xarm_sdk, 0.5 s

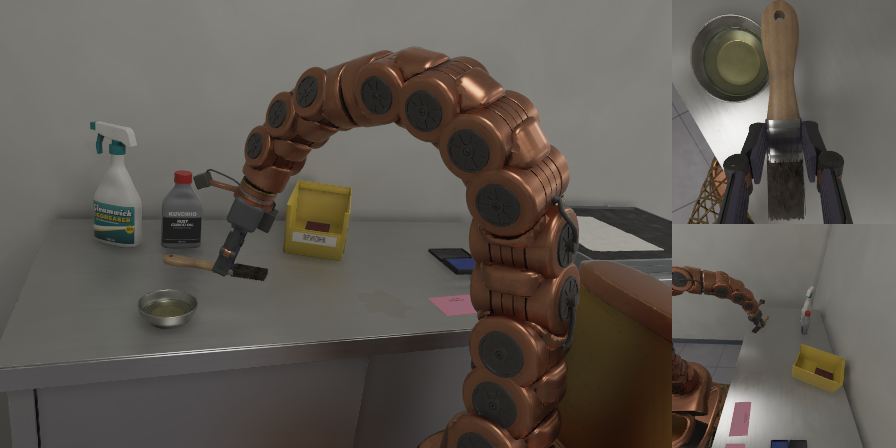R 379 -401 103, 29 -14 -95, -42 -91 1, 30. Camera 525 430 493, -36 -87 -33, -93 34 14
arm.set_servo_cartesian([378.9, -401.4, 102.9, 179.7, -18.7, -24.6])
arm.set_gripper_position(269)

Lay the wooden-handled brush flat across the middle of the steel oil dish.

arm.set_servo_cartesian([458.4, -379.1, 100.7, 180.0, -19.2, -27.1])
arm.set_gripper_position(0)
